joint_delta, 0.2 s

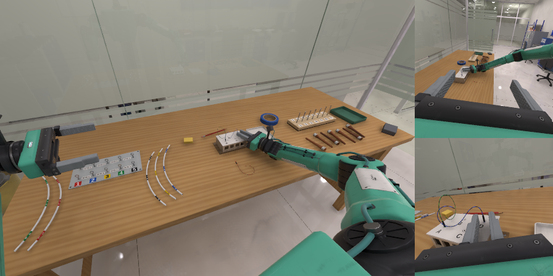R joints 40 61 -64 55 36 38 -140, 732 -598 65, 96 29 -1, 29 -96 -2, 20. L joints 40 10 -12 103 97 -82 135, 578 22 366, -5 -100 -7, -99 6 -10, 110. Torso joints 647. Camera 131 -46 651, 68 -40 -61, -50 -86 0

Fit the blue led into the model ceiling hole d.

R473555500570550497468500 L500500500501500500501500
